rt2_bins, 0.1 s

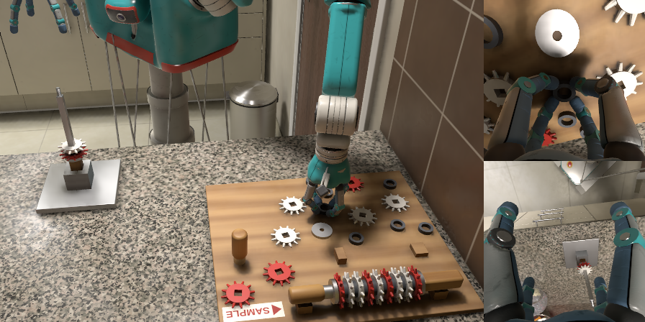R 349 60 1178, 0 0 -100, 0 100 0, 126, tips 0 -73 123, 72 0 123, 0 72 123, -72 0 123. L 145 699 902, 0 0 -100, 95 -30 0, 24, tips 0 18 123, 18 0 123, 0 -19 123, -19 0 123. Base. Camera 801 1115 1568, -57 -57 -59, -70 71 0

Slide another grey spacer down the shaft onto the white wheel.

0 128 128 128 128 128 128 0 128 128 128 128 128 128 128 128 128 128 128 128 128 128 128 128 128 128 243 128 126 127 126 128 127 128 131 127 131 128 127 128 128 128
